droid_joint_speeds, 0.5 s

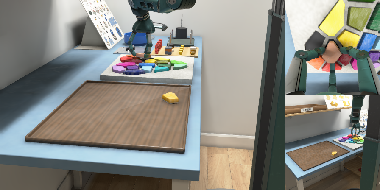R joints 48 35 57 -31 -80 -110, 391 -399 51, 5 11 -99, 43 90 12, 48, tips 0 -32 152, 28 16 152, -28 16 153. Torso joints 716. Base. Camera 262 1184 395, 8 -94 -32, -100 -8 0

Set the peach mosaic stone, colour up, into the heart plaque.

[0.00, 0.01, -0.11, -0.01, 0.08, 0.05, 0.78, 0.000, 0.000, 0.000, 0.000, 0.000, 0.000, 0.000, 0.000, 0.000, 0.000, 0.000, 0.000, 0.000]
